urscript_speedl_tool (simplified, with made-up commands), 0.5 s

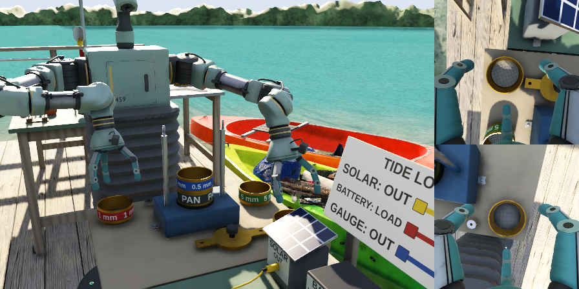R -300 458 1073, 15 96 -24, -99 14 -5, 122, tips 0 -69 147, 60 34 147, -60 34 147. L 199 458 986, 17 93 -34, -56 -19 -81, 122, tips 0 70 147, 60 -35 147, -60 -34 147. Base. Camera 579, 0 31 95, 100 0 0

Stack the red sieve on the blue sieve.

right: speedl(in_tool([-0.007, 0.006, 0.020, 0.00, 0.00, 0.00]), a=5)
right: rq_move(35)
right: set_thumb([0.000, 0.000, 0.000])
right: set_index([0.000, 0.000, 0.000])
right: set_middle([0.000, 0.000, 0.000])
left: speedl(in_tool([0.000, 0.000, 0.000, 0.00, 0.00, 0.00]), a=5)
left: rq_move(35)
left: set_thumb([0.000, 0.000, 0.000])
left: set_index([0.000, 0.000, 0.000])
left: set_middle([0.000, 0.000, 0.000])
set_base([0.000, 0.000, 0.000])
